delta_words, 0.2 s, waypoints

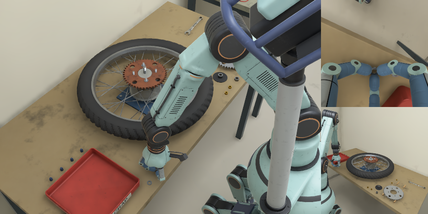R -20 1068 636, 0 100 1, -66 0 -75, 11, tips 0 -14 133, 12 7 132, -11 6 133. Base. Camera 1083, -1 75 66, 100 1 0

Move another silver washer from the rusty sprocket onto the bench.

R down 16 near 2 tipaway 0 close 11t500503499i497498498m503498498 B500500500
